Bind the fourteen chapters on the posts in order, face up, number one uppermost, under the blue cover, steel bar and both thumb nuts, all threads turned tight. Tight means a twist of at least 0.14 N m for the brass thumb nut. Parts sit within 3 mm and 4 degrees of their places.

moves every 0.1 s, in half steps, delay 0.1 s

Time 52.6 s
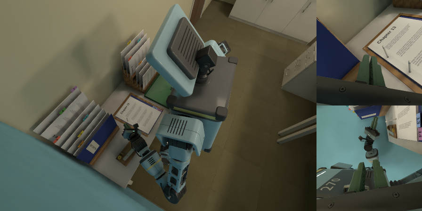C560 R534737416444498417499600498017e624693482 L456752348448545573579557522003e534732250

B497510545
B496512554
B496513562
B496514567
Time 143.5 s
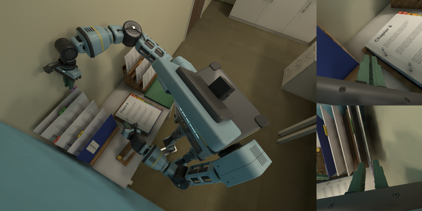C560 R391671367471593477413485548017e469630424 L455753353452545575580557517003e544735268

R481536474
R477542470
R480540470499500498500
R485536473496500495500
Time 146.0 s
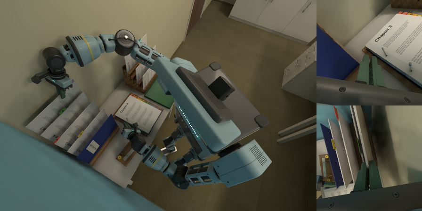C560 R385670355478594472413494548004e463630410 L455753353452545575580557517003e544735268

R523426539488500508500
R532416559484500512500
R540414571478500514500
R547420576475500514500
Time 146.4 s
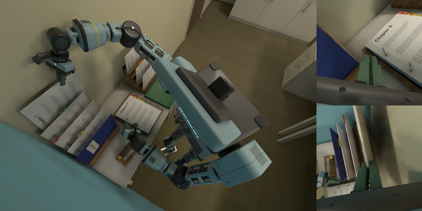C560 R392652366471588462413492549004e471628426 L455753353452545575580557517003e544735268

R551428578471500512500
R554440575465500509500
R553462565463498506500
R553484555462498501500
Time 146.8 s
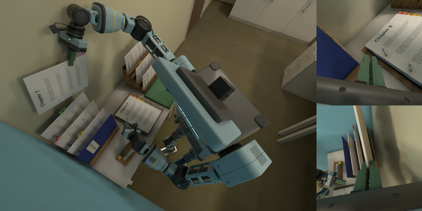C560 R404640382465573442414498550004e483637446 L455753353452545575580557517003e544735268

R556510541459498495500
R562534529455498494500
R568560521452500491500
R574576513453502488500
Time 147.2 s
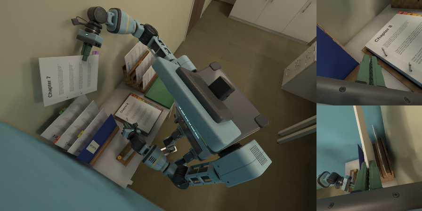C560 R417647390467551420414518547004e493663460 L455753353452545575580557517003e544735268

R576586509456504485500e575650526
R578590505460504484500e587640512
R578592505464506483500e598634498
R578592505464508483500e606626483
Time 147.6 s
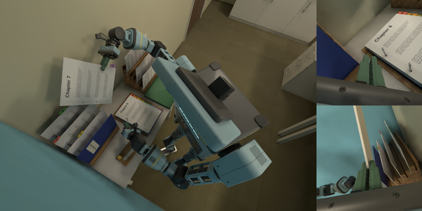C560 R434666391468528409419542541004e512694462 L455753353452545575580557517003e544735268

R579592506467510483500
R580590508470512481500
R582588509472514479500
R583588511473514478500
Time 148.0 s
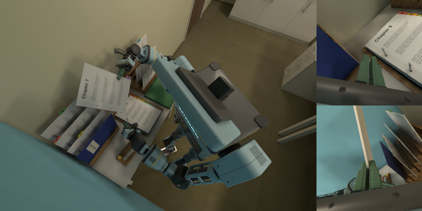C560 R452686392462511408430561536004e539718453 L455753353452545575580557517003e544735268

R586588511475516477500e647546426
R584588512475516474500e647526419
R581588512474518472500e638512408
R579590512475520471500
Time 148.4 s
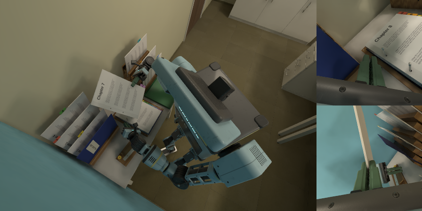C560 R470705395451502413448580531004e571724434 L455753353452545575580557517003e544735268

R573596508475522468500
R568594505476522466500
R559594502477524464500
R550592500479524466500e564468430
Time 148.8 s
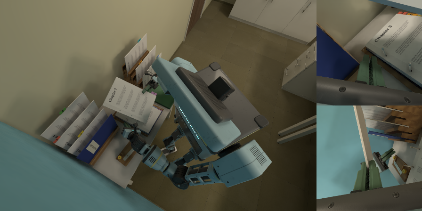C560 R485726396436502423477595522004e593720413 L455753353452545575580557517003e544735268

R541592496480524467500e549460458
R536596493481524469500e539456485
R526586493485518476500e520472502
R516572497491510484500e503490510
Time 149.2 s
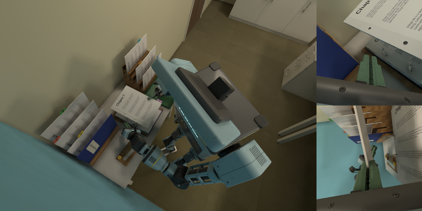C560 R493747395425508435502600510004e601712407 L455753353452545575580557517003e544735268

R506552500e493504514
R503538500
R499518498
hold
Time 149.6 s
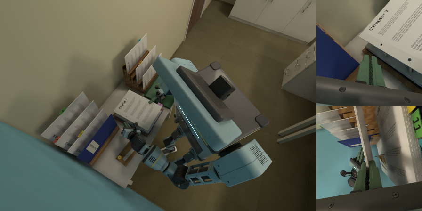C560 R493756395424510436505599509004e600713409 L455753353452545575580557517003e544734268

hold
hold
R503500500
R503502500
R502506499
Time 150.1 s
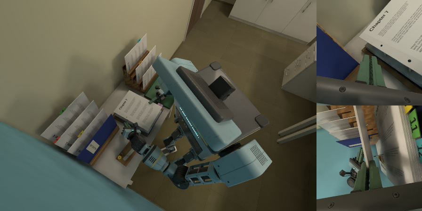C560 R494756395424510436505599509004e600713409 L455753353452545575580557517003e544734268

R502510499
R500510500
R499512498
hold
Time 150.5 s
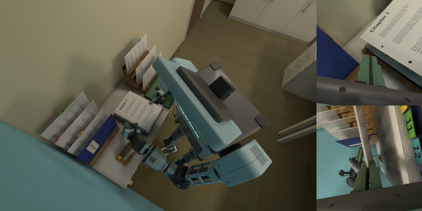C560 R494758395424508435504600508004e599715408 L455753353452545575580557517003e544734268

hold
hold
R499504498506500498500
R499510498512500495500
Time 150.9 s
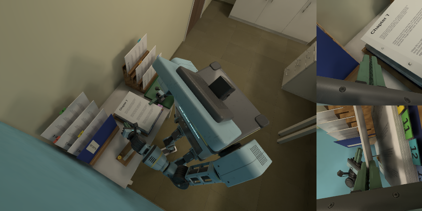C560 R494759394424512436506599511004e599715408 L455753353452545575580557517003e544734268

R497512497513500494500
R499510498510502494513
hold
hold
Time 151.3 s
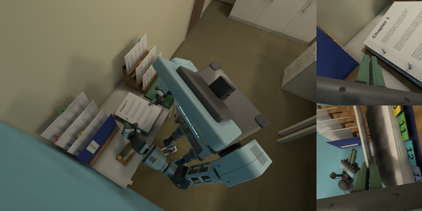C560 R493761394425519437510598517011e600713410 L455753353452545575580557517003e544734268

R499500498
hold
hold
R501504502506500498500 L507500484
R504510505512500492500 L517500464500496500500
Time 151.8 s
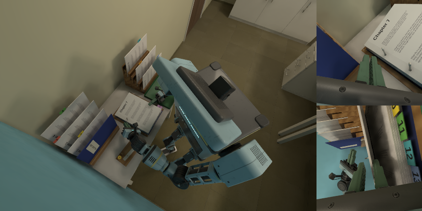C560 R493761394425520437510598518017e600713409 L455753353452545575580557517003e544735267

R505512509515498490500 L527502440503490500500
R508514512518500490500 L536504419504486502500e562528444
R511518519522500489500 L544506401503478503500e581530438
R514516525522500489500 L547506392503474503500
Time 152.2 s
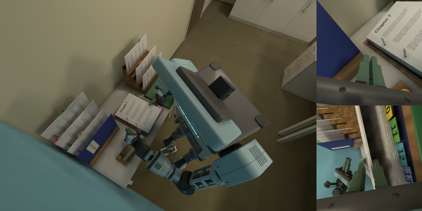C560 R495765396427533440517594530017e601709414 L462753338445543571578557525003e558741255

R516508528516500491500 L548502387504472502500
R516498528509500495500 L548504387504470502500
R515484527503498497500 L551504385501470502500
R513470518500496500500 L553502386500470500500e603500470
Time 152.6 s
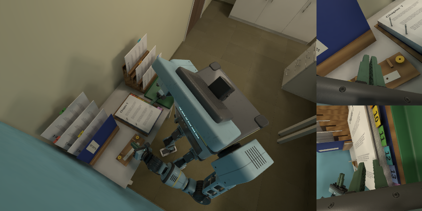C560 R498765402429543444522589540017e603703417 L473754313430541558569558543003e582744246

R501462504497490503500 L553502386502468499500e601492474
R485458489495482504500e488500526 L551502385502468499500
R467456471495472507500e469522537 L554498385499468498500
R456456451495464507500e450530556 L554498385499468498500
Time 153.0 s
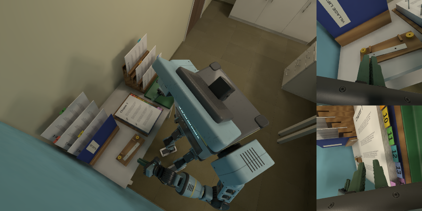C560 R497757402435540436516590540017e600703423 L484754287419542540558557558003e604741241

R451466434498458504500e429530577 L554498385499468498500
R454478418500454500500 L556500387499470496500
R462488409503454497500 L552496395499474496500
R470496404508456493500 L544496410499480498500
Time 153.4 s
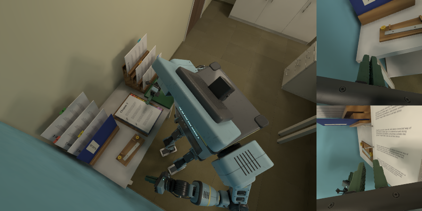C560 R487750386458538418501591542017e581710440 L496753262413544521545557569003e621734238

R482500405511456491500 L534500432499486498500
R489500407514456488500 L523500454
R497496410518458487500 L510500478
R502490416519460489500 L502500493500498500500
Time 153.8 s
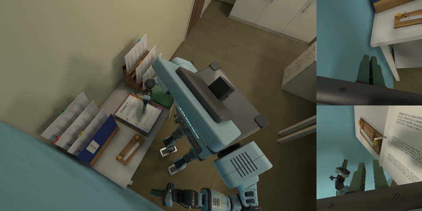C560 R483750365491548413492587549017e551716453 L503753249412545513540557572003e628729234

R505484429519466489500
R507478441518470490500
R507476459512478492500
R505476475508488493500
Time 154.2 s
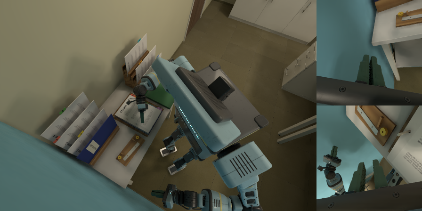C560 R484746351516560421485580558017e524716453 L503753249412545513539557572003e628729235

R504484489503494497500 L500500500
hold
hold
R499500498500500500500
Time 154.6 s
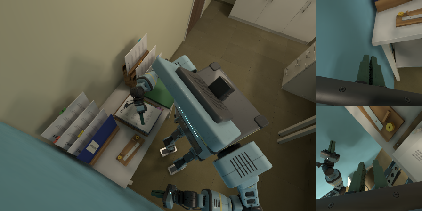C560 R485744349520561423484579559017e520716452 L503753249412545513539557572003e628729235

hold
R500500500
B500500499
B500499494
